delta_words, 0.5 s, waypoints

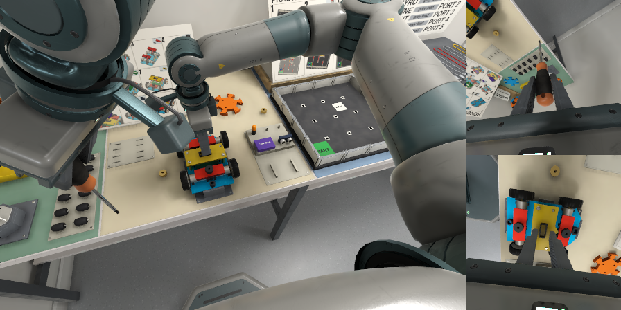R -80 480 389, 2 100 4, -28 -3 96, 26. L -218 245 162, -54 83 10, -19 -1 -98, 32. Base. Camera 587, 0 80 60, 100 0 0

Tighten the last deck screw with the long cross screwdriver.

R right 111 up 128 away 98 tipnear 1 tipleft 1 L right 52 down 51 away 105 ccw 12 close 32 B500500500
